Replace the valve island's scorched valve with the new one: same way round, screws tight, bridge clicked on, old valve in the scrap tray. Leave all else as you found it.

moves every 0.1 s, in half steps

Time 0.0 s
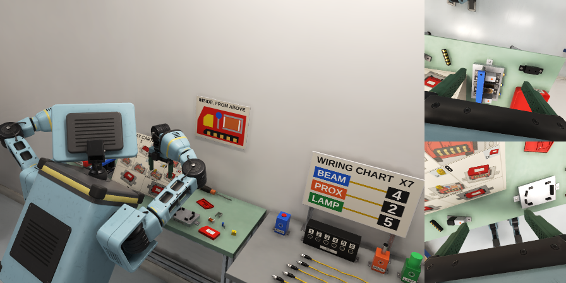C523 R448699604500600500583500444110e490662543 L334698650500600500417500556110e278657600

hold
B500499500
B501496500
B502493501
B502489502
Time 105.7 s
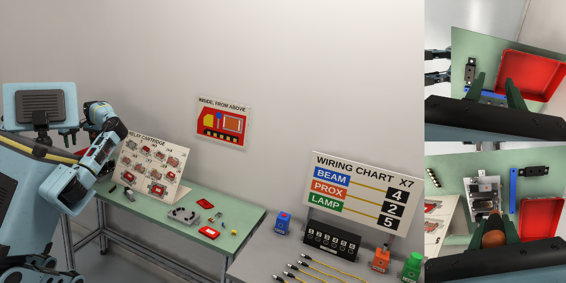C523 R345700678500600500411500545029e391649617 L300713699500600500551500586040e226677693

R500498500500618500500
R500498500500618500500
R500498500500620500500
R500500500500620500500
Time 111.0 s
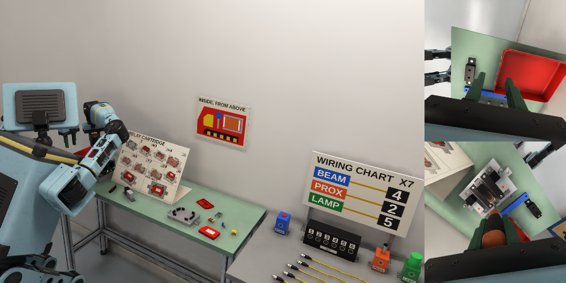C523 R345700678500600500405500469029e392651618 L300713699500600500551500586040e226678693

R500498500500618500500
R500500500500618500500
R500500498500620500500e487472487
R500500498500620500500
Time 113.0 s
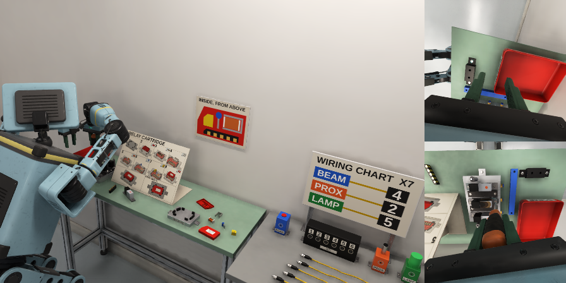C523 R345701678500600501402500520029e393655619 L300713699500600500551500586040e226678693

R502512500498390500500e506514504
R502512500498388500500e504510504
R502512500500382498500
R502512500500378498500
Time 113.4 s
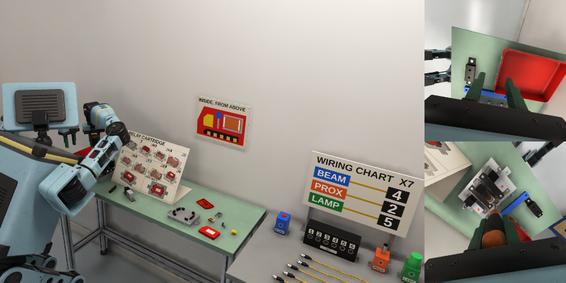C523 R345701678500600501419500442029e394657620 L300713699500600500551500586040e226677693

R502512500498378500500
R502512500498380500500
R502512500500378500500
R502512500500378500500
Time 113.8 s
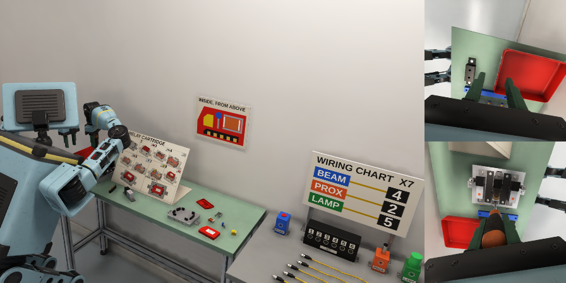C523 R345701678500600501495501400029e395662622 L300713699500600500551500586040e226677693

R502512502500378500500e502520508
R502512502500376498500e502514504
R500512502500378498500
R502512502500378500500
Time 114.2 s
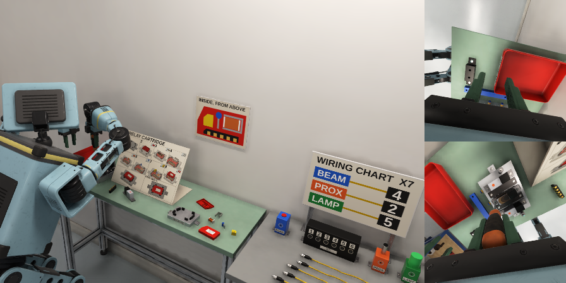C523 R345701678500600501582501442029e395666623 L300713699500600500551500586040e226677693

R502512502500378500500
R502512502500378500500
R500512502500378500500
R500512502500414500500
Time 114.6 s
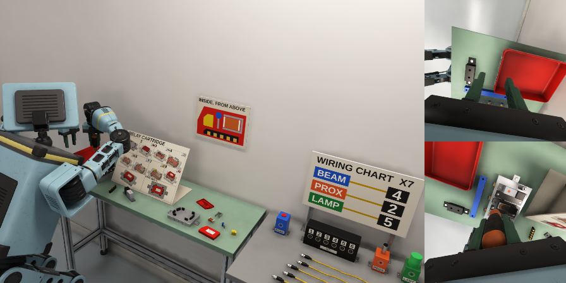C523 R345701678500600500599500517029e395668624 L300713699500600500551500586040e226677693

R500512502500462500500
hold
hold
R502502502e502492496
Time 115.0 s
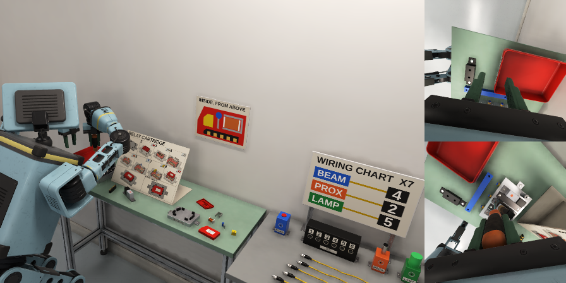C523 R345701678500600500595500533029e395669625 L300713699500600500551500586040e226677693

R502494502498508502500e500484494
R502492500500548502500
R500492500500594500500
R500498500500614500500
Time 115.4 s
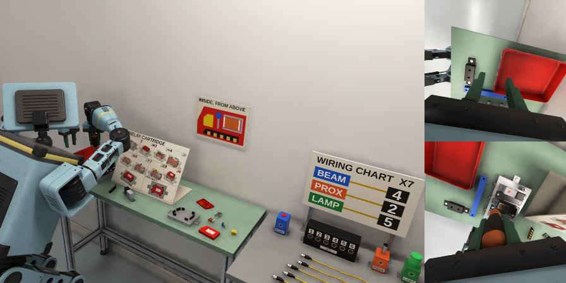C523 R345700678499600500600501497029e395666623 L300713699500600500551500586040e226677693

R500500500500618500500
R500500500500620500500e498476492
R500498500500620500500
R500498500500620500500
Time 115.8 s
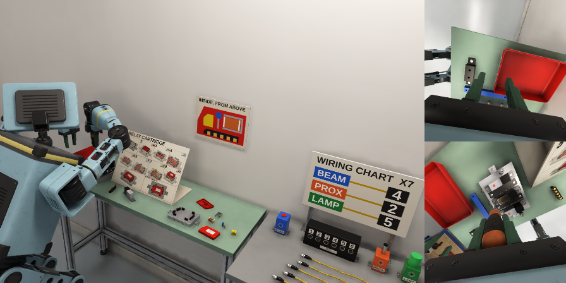C523 R345700678500600501560501420029e395661622 L300713699500600500551500586040e226677693

R500500500500618502500
R500500500500620502500
R500498500500620500500
R500498500498618500500e492476492
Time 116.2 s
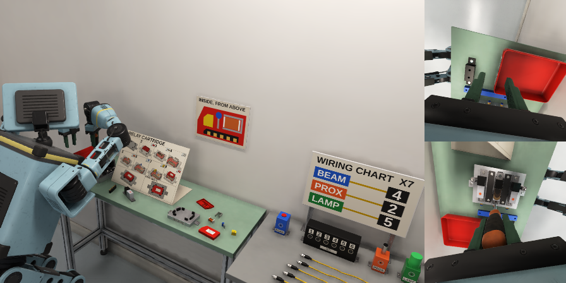C523 R345700678500600501476501403029e394658621 L300713699500600500551500586040e226677693

R500500500500620500500
R500500498500620500500
R500500498500620500500
R500498500500620500500e489474489
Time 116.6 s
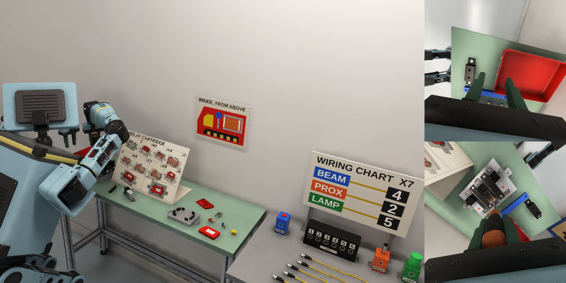C523 R345700678500600500409500458029e393653619 L300713699500600500551500586040e226677693

R500500500500620500500
R500498500500618500500
R500498500500618500500e485472489
R500500500500620500500
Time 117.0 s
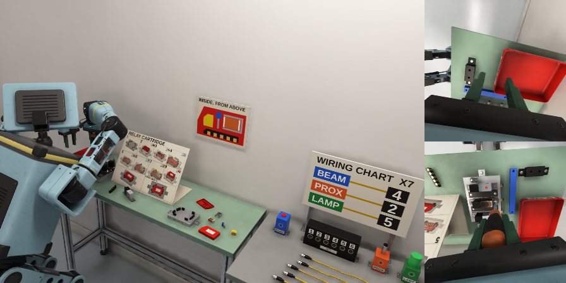C523 R345699678500600500411500545029e390648616 L300713699500600500551500586040e226677693

R500500500500620500500
R500500500500618500500
R500498500500618502500e479470487
R500498498500620502500
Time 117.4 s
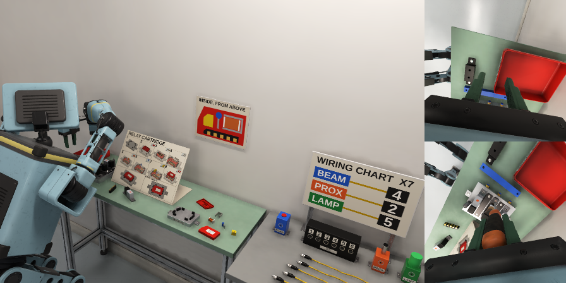C523 R345700678500600500480500598029e386642614 L300713699500600500551500586040e226677693

R500500498500610500500
R500510500498570500500
R500518502498518500500e508514508
R498516500500454500500e539550526
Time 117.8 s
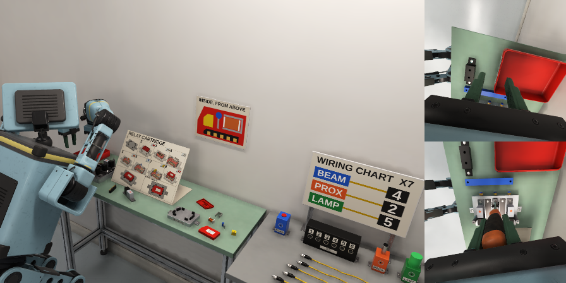C523 R345700678500600500531500595029e384640613 L300713699500600500551500586040e226677693

R500514498500404500500e546560529
R502514500498382502500
R502514500498380502500
R502514500498378500500
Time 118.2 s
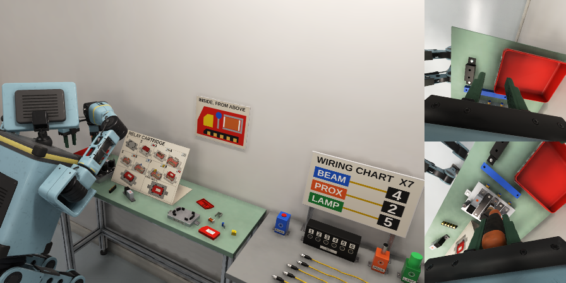C523 R345701678500600501454499589029e391649617 L300713699500600500551500586040e226677693

R502512500498378500500
R502512500498378500500
R502512500498378500500
R502512500498384500500
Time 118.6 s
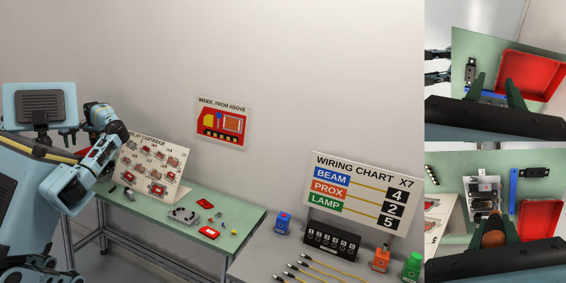C523 R345701678500600501402500521029e393655619 L300713699500600500551500586040e226677693

R502512500498390498500e504512502
R502512500500388498500e504510502
R502512500500382498500e506518506
R502512500498380498500
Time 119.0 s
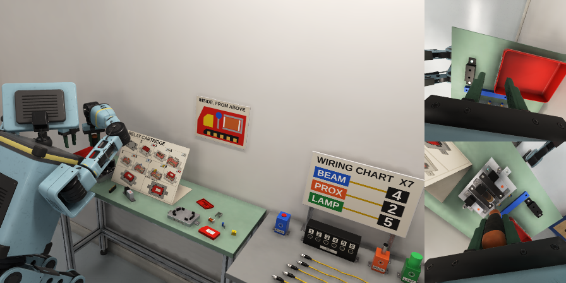C523 R345701678500600501419501442029e394657620 L300713699500600500551500586040e226677693

R502512502498378500500
R502512500500378500500
R502512500500378500500
R502512502500378500500
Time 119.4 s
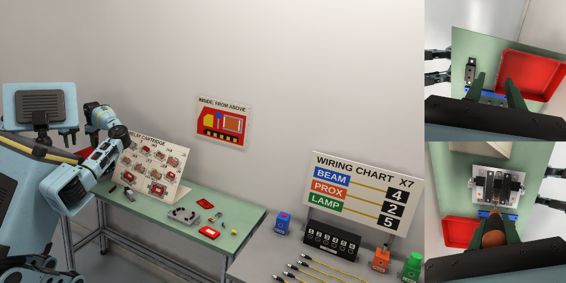C523 R345700678499600501495501400029e395662622 L300713699500600500551500586040e226677693

R502512502500378498500
R502514502500378498500e502518506
R502514502500378500500e502516506
R502514502500378500500
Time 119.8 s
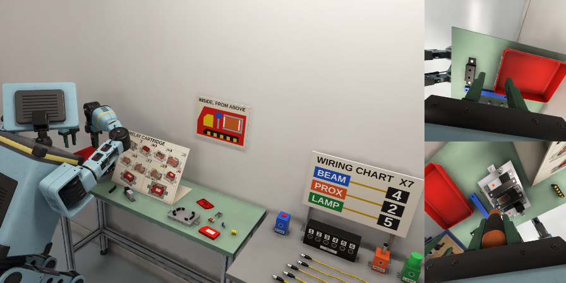C523 R345700678499600501575501433029e395665623 L300713699500600500551500586040e226677693

R500514502500378500500
R500514502500380500500
R500514502500378500500
R502514502500414500500
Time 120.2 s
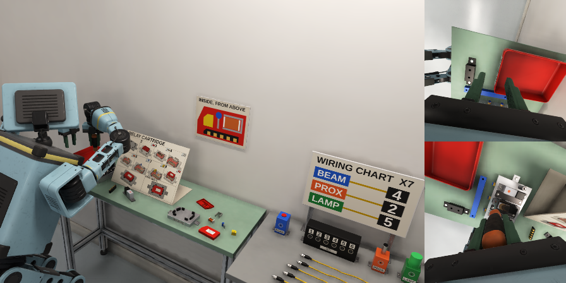C523 R345700678500600500599500517029e395668624 L300713699500600500551500586040e226677693

R502514502500462500500
hold
hold
R502504502e500492498
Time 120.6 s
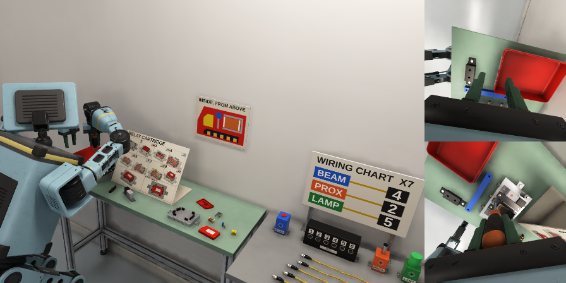C523 R345700678500600500595500532029e395669624 L300713699500600500551500586040e226677693

R502494502498506502500e498484496
R502492502498548502500e500484494
R500494500500594500500e500484494
R500498498500614498500
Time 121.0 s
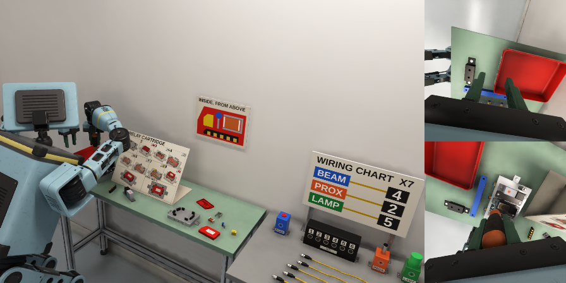C523 R345700678499600500600501497029e395665623 L300713699500600500551500586040e226677693

R500500500500618500500
R500498500500618500500
R500500500500618500500
R500498500500620500500e498478492
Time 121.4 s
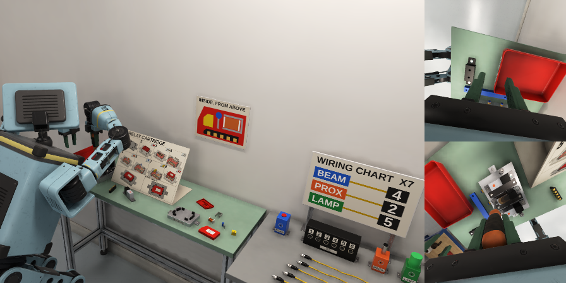C523 R345700678500600500561500421029e395663622 L300713699500600500551500586040e226678693

R500498500500620502500
R500500500500618500500
R500500500500620500500
R500500500500620500500e495474490
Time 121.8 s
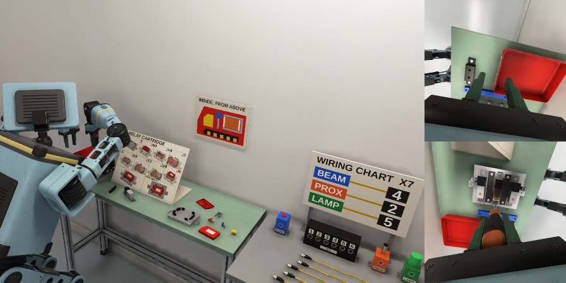C523 R345700678500600501476501403029e394658621 L300713699500600500551500586040e226677693

R500500500500620500500
R500500500500620500500
R500498500500620500500
R500498500500620500500
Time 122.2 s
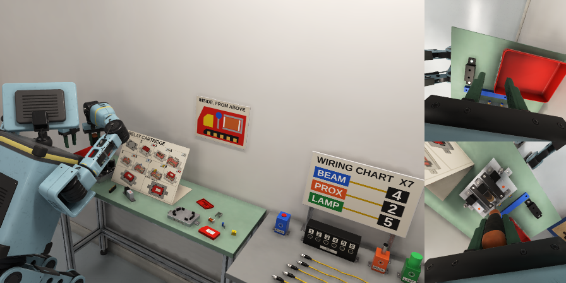C523 R345699678500600500409501458029e393653619 L300713699500600500551500586040e226677693

R500500498500620500500e489474489
R500500498500618500500
R500498500500618500500
R500498500500620502500
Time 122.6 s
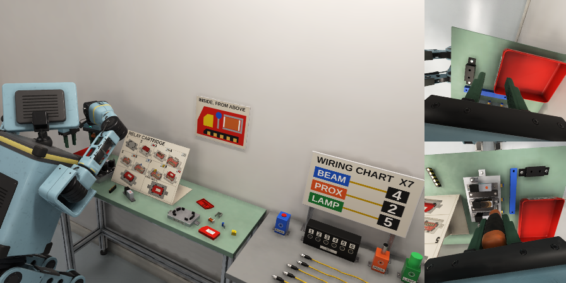C523 R345700678501600500411500545029e390648616 L300713699500600500551500586040e226678693

R500500500500620500500e483470487
R500500500500620500500
R498498500500620500500
R500500500498620500500
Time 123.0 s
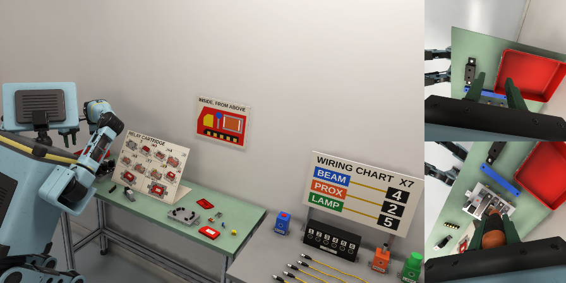C523 R345700678500600500479500598029e387642614 L300713699500600500551500586040e226677693

R500500500500610500500
R500510500500568500500
R500518498500516500500e508510504
R500516498500454500500e537546520
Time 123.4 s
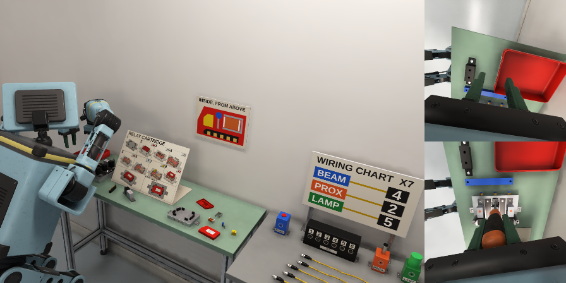C523 R345700678500600500530500595029e385640613 L300713699500600500551500586040e226677693

R502516500498404500500e542560529
R504516502496384502500
R502516500498380502500
R500516500498378500500
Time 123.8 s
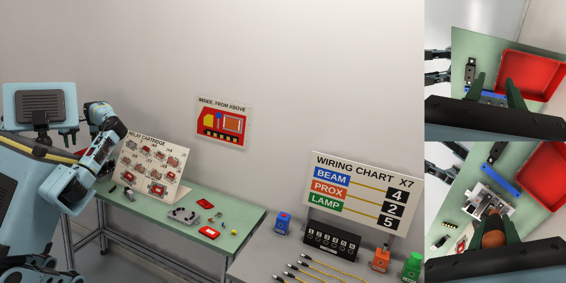C523 R345700678500600500455500589029e391649617 L300713699500600500551500586040e226677693

R500514500498376500500
R502514500498376500500
R502514500498378500500
R502514500498384500500e508520506
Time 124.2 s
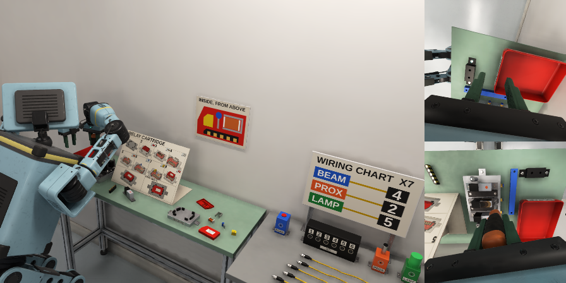C523 R345700678500600501402500520029e393655619 L300713699500600500551500586040e226677693

R502514500498390500500e504512504
R502514500500390498500
R502514500500382498500
R502514500498378500500
